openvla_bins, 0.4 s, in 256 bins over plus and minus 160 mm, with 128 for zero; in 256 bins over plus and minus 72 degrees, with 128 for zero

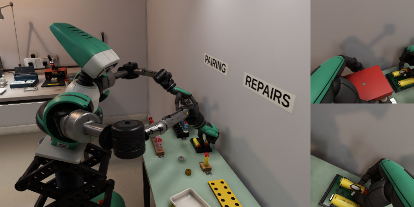R 230 175 1057, -2 82 57, 99 -6 13, 4, tips 15 32 124, 16 59 125, 7 44 65, -10 41 57, -22 41 52. L 157 39 1175, 12 98 -16, -98 9 -17, 66, tips 16 -7 124, 23 -88 125, 6 -88 125, -10 -43 56, -22 -42 51. Base. Camera 1402, -1 -92 -39

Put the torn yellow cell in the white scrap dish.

128 117 123 128 128 128 0 128 128 128 128 128 128 128 129 127 128 128 128 128 128 128 128 128 128 128 128 128 135 128 128 128 128 128 128 128 128 128 128 128 128 128 128 128 128 128 128
